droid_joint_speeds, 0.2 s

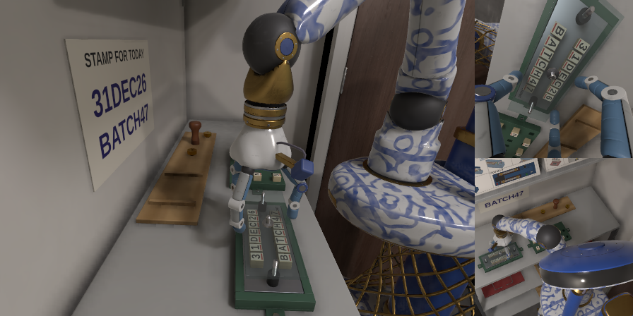R joints -48 27 -20 102 11 52 24, 448 247 54, 1 0 -100, 100 -1 1, 86, tips 0 -62 146, 38 24 147, -39 25 146. Torso joints 479. Base. Camera 492 611 307, -3 -91 -40, -100 0 5

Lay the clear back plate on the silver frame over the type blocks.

[0.01, 0.05, 0.02, 0.03, 0.02, -0.09, -0.02, 0.50, 0.000, -0.025, 0.000, 0.003, 0.016, -0.003, -0.010, 0.016, 0.001, 0.000, 0.000, 0.000, 0.00]
